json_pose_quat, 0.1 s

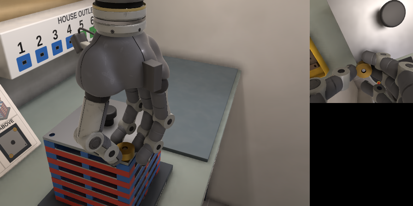R 476 295 200, -1 0 -100, -20 -98 0, 22, tips 0 -19 175, 30 9 175, 0 26 180, -30 10 175. Base. Camera 269 530 462, 47 -72 -51, -82 -57 4
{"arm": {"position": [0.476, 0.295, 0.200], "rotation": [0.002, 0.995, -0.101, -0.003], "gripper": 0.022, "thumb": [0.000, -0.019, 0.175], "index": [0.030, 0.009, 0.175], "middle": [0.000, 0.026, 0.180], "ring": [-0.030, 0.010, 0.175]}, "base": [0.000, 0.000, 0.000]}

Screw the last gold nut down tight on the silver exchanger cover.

{"arm": {"position": [0.478, 0.294, 0.200], "rotation": [-0.002, 0.975, -0.221, 0.000], "gripper": 0.005, "thumb": [0.000, 0.000, 0.167], "index": [0.030, 0.008, 0.174], "middle": [0.000, 0.004, 0.172], "ring": [-0.030, 0.009, 0.174]}}
